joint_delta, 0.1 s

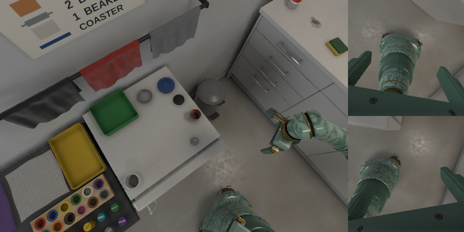R joints 14 48 -3 119 162 164 132, 350 -380 1088, 0 0 -100, 0 -100 0, 110. L joints 68 14 -79 107 114 -127 134, 348 4 1093, 0 0 -100, 0 -100 0, 110. Torso joints 494. Base. Camera 592 -54 1795, 17 -26 -95, -83 -56 0

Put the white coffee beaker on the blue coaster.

R499500502500500499499500 L501499499499500500501500 B517504488
